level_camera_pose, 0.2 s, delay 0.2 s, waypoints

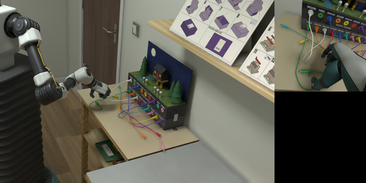R -138 996 1765, -7 95 32, 98 0 20, 41, tips 16 7 120, 15 82 116, 6 43 75, -10 40 66, -22 39 60. Base. Camera 1067, 4 47 88, 100 -8 0
R465749691493595532598500520041t500500500i500500500m500500500r500500500l500500500 B500500500

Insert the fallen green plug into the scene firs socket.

R464752692488593535595500531016t501518486i502487492m500500501 B500499500
